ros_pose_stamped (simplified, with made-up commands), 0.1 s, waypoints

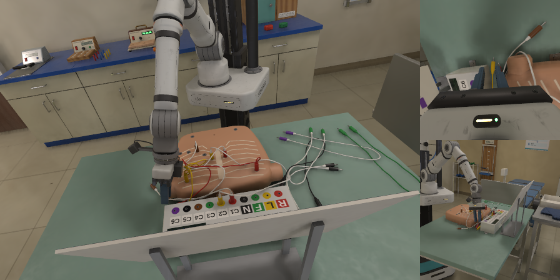R 697 126 855, 32 -8 -95, -88 -40 -26, 24. Base. Camera 992 486 1374, -67 -41 -62, -42 90 -14
pose: {position: {x: 0.6972, y: 0.1256, z: 0.8548}, orientation: {x: -0.822, y: 0.545, z: -0.155, w: 0.056}}
gripper: {position: 0.0240}
base: {forward: 0.0000, left: 0.0000, turn_left: 0.000}

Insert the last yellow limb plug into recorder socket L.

pose: {position: {x: 0.6968, y: 0.1245, z: 0.8496}, orientation: {x: -0.822, y: 0.544, z: -0.155, w: 0.057}}
base: {forward: -0.0011, left: 0.0000, turn_left: 0.001}
